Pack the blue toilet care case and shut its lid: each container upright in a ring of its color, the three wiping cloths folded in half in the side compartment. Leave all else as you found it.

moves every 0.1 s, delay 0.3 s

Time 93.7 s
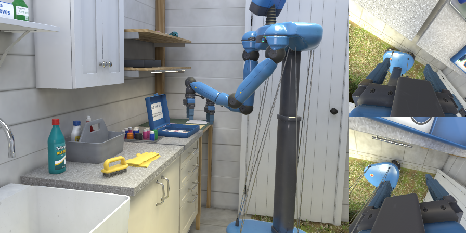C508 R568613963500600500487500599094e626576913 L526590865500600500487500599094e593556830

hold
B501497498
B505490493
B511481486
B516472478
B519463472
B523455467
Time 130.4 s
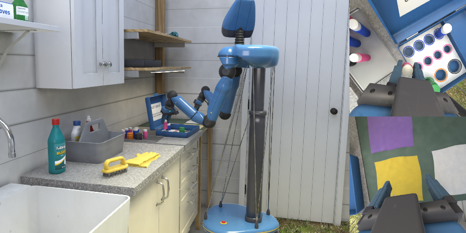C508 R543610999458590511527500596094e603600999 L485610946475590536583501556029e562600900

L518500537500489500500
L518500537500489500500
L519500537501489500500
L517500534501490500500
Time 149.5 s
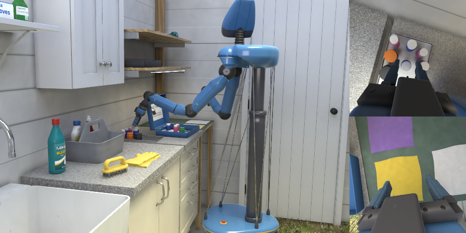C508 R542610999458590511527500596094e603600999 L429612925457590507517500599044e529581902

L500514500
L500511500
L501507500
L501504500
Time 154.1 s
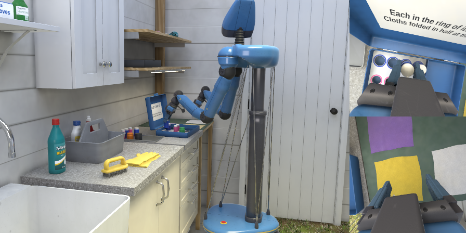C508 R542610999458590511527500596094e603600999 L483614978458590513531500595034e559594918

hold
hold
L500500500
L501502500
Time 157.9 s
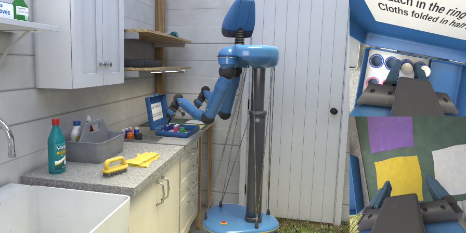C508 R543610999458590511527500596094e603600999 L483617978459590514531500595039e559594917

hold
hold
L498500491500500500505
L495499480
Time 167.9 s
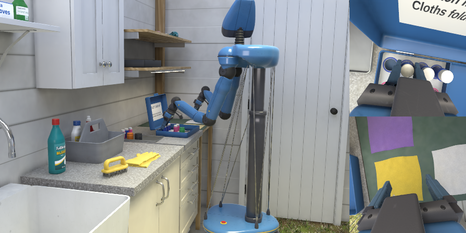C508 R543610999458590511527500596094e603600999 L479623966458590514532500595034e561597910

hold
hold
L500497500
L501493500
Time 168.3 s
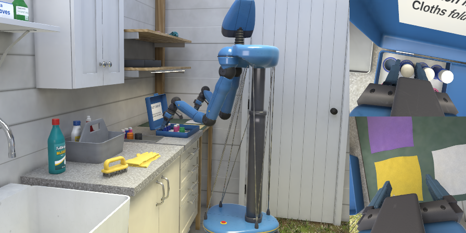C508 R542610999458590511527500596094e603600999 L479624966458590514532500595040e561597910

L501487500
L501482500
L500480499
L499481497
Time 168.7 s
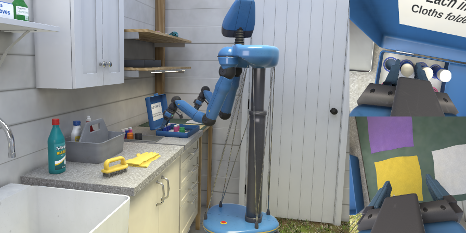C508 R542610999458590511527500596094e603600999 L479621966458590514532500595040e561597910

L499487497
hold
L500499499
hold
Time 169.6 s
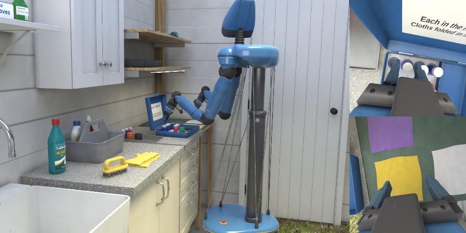C508 R543610999458590511527500596094e603600999 L478613964458590514532500595040e558596911

L490497465
L490497464
L489498464
L487498465
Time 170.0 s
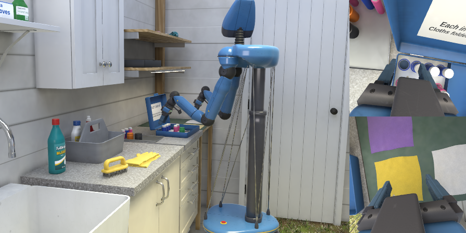C508 R543610999458590511527500596094e603600999 L475612952458590514532500595062e558597906

L483498467
L479498470500499500500
L475499472
L471500474500498500500
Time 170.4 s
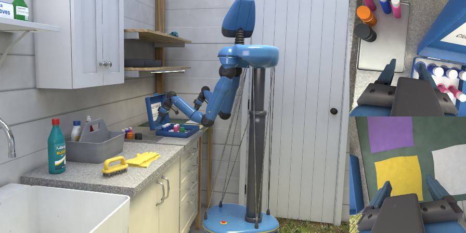C508 R543610999458590511527500596094e603600999 L468611936459590514532500595062e557598901

L470500476500498500500
L470500476
L470500475500498500500
L470500476
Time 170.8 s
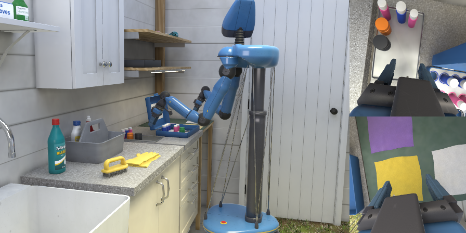C508 R543610999458590511527500596094e603600999 L456611925459590514530499595062e549595898

L472500477500499500500
L474499479500499500500
L479499483
L485499487499499501500
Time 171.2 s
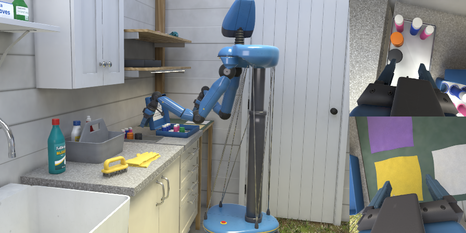C508 R542610999458590511527500596094e603600999 L442611914459590513528499596062e539590896

L491508492
L497521498500499500500
L501528500
L501527500
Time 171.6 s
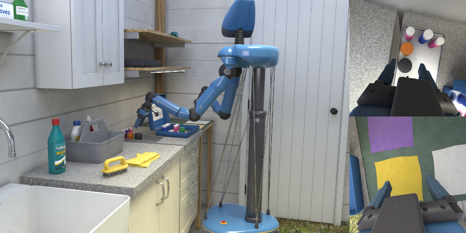C508 R542610999458590511527500596094e603600999 L434613909458590512527500596062e534586894

L500522500
L501517500
L501511500
L500507500
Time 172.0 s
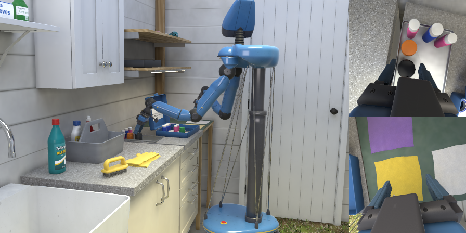C508 R542610999458590511527500596094e603600999 L435624909459590512526499596062e537588893

hold
hold
L500500500500500500485
hold
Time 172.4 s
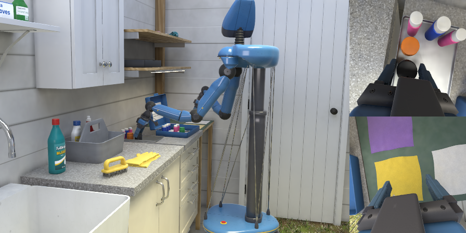C508 R543610999458590511527500596094e603600999 L435628909459590512526500596062e537589893

hold
hold
hold
L500499500500500500494
hold
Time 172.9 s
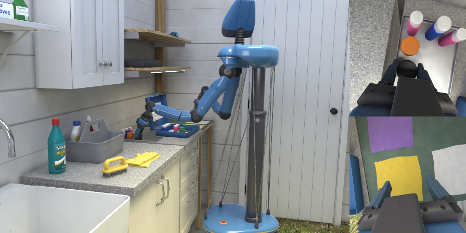C508 R542610999458590511527500596094e603600999 L435628909459590512526500596052e537589893

hold
L501498500
L502491501
L505483502
L514480505
L524482509
L532484512
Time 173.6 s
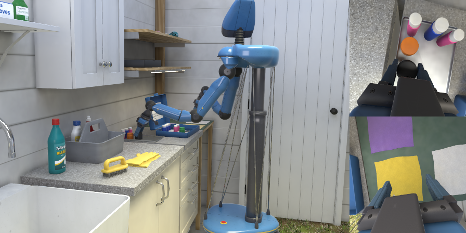C508 R542610999458590511527500596094e603600999 L435624909459590512526500596052e537589894

L537486514
L538487515
L538488516
L537490518
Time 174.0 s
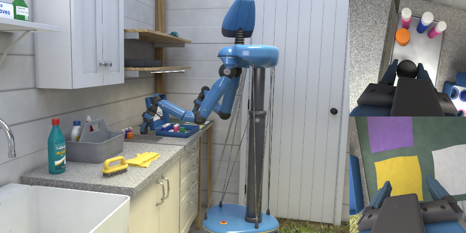C508 R542610999458590511527500596094e603600999 L449617914458590512526500596052e546594895

L536492521
L535493524
L534495527
L533496528
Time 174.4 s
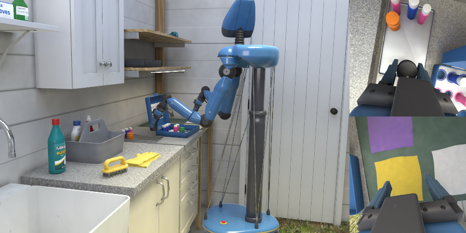C508 R542610999458590511527500596094e603600999 L465612921458590512526500596052e557598896

L532496528
L532496527
L532496527
L532498528
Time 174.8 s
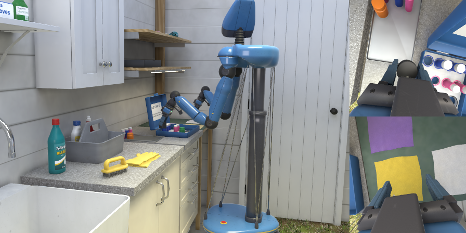C508 R543610999458590511527500596094e603600999 L480610933458590512526500596052e565601898

L531499530
L531500530
L530501531
L529501531
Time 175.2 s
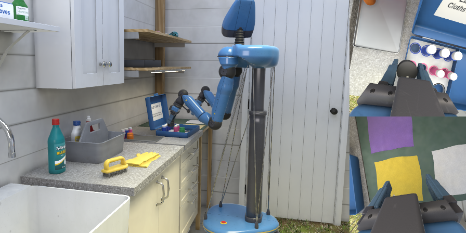C508 R543610999458590511527500596094e603600999 L495609946458590511526500596052e572602900

L529501531
L529502530
L529504530500501500500
L526507528500503500500
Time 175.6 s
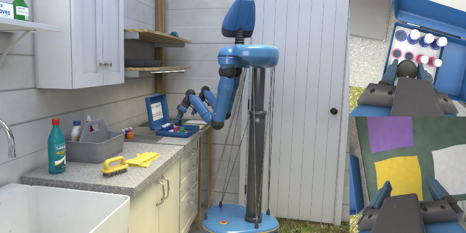C508 R543610999458590511527500596094e603600999 L508609959458590511526500596052e575602902

L521509525500504500500
L516509519500503500500
L511509513501503500500
L505512506
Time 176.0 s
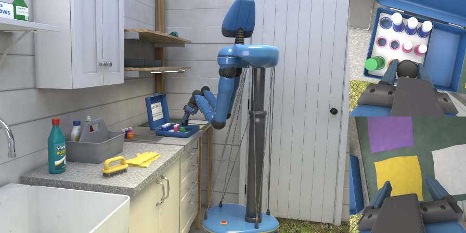C508 R543610999458590511527500596094e603600999 L520612971458590512529501596052e578602905

L501515501
L500515500
L500512500
L500508500
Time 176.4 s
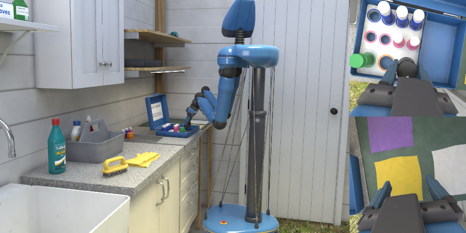C508 R543610999458590511527500596094e603600999 L523618975459590514532500595052e579602904

L500504500
hold
hold
hold
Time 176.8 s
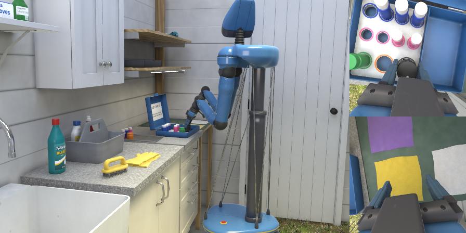C508 R543610999458590511527500596094e603600999 L523622975459590514532500595052e580603902

L500501500
L500502500
L500503500
L500504500
L500505500
L500506500
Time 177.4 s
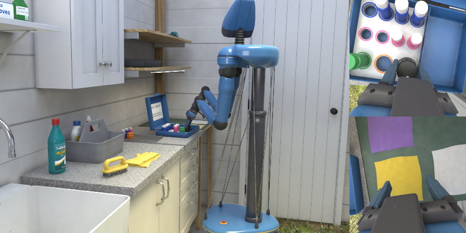C508 R543610999458590511527500596094e603600999 L523623975459590514532500595052e580603902

L501505500
L501505500
L500505500
L500504500
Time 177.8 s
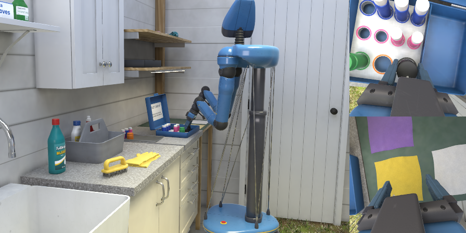C508 R543610999458590511527500596094e603600999 L523625975459590514532500595052e581603901

L500504500
L500505500
L500505499
L500500500
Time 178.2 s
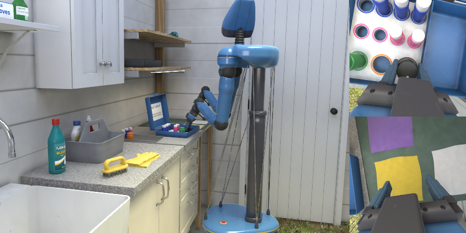C508 R543610999458590511527500596094e603600999 L523627975459590514532500595052e581603900

hold
L500500500
hold
hold
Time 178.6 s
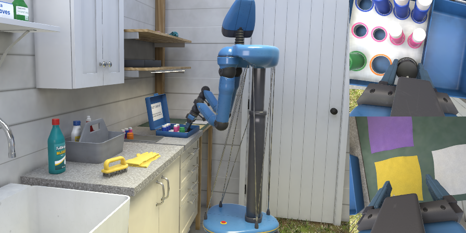C508 R543610999458590511527500596094e603600999 L523628975459590514532500595052e581603900

hold
L500500500500500500510
L500500500499500500505
hold
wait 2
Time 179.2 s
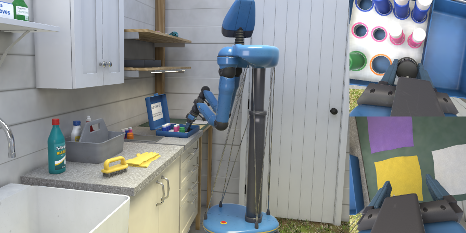C508 R543610999458590511527500596094e603600999 L523628975459590514532500595052e581603900

hold
L500499500
L500494500
L500487500
L500478500
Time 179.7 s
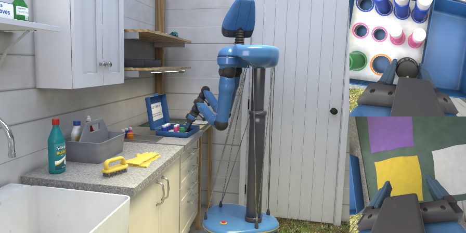C508 R542610999458590511527500596094e603600999 L523628975459590513532500595056e581603900

L500469500
L499470499
L497476498
L497486498
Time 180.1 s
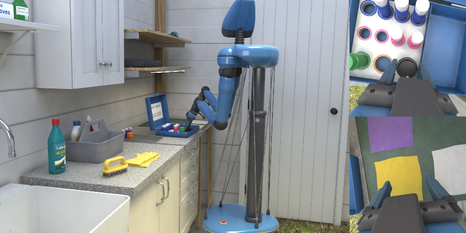C508 R543610999458590511527500596094e603600999 L523621975459590514532500595057e580602903

hold
L500499499
hold
hold
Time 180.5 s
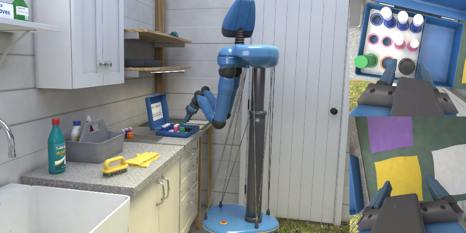C508 R543610999458590511527500596094e603600999 L522612974459590514532500595057e578602906

L494500495
L487500489
L480499483
L475499479
L472498476
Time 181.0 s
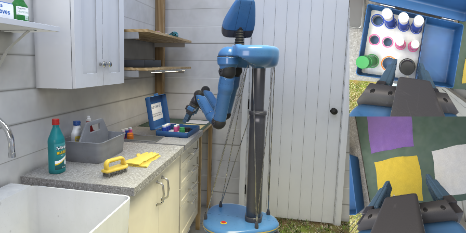C508 R543610999458590511527500596094e603600999 L520612973459590513532501595057e577602906

L471498475
L470498475
L470498475
L470498474500500500500
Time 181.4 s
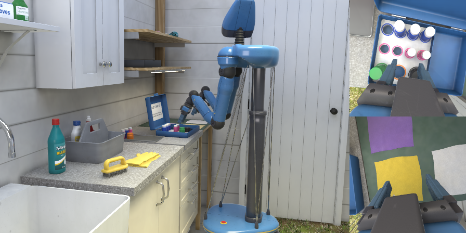C508 R542610999458590511527500596094e603600999 L508611963459590514532500595057e575602903

L470498474
L470499474
L470499475
L470498475
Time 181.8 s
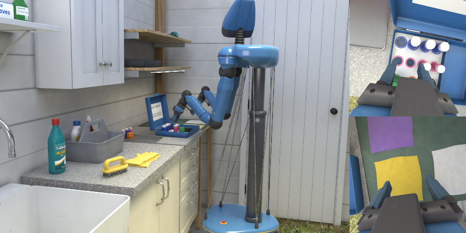C508 R543610999458590511527500596094e603600999 L495611952459590514532500595057e570601902

L470498475
L469498477
L468499479500499500500
L466500481
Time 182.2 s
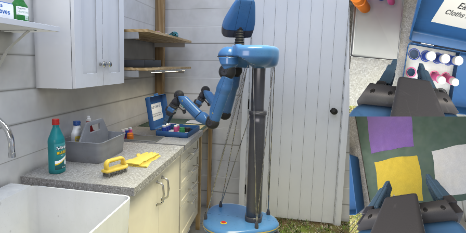C508 R543610999458590511527500596094e603600999 L481610941459590514532500595057e563600901

L465500482500499501500
L465500483
L465500483500498500500
L465501483
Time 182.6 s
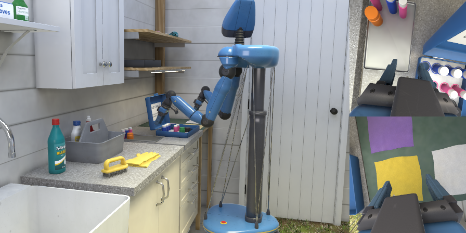C508 R543610999458590511527500596094e603600999 L466610932459590514531500595057e553596900

L464501484500499501500
L464500484500499501500
L465500483
L465500483500499500500
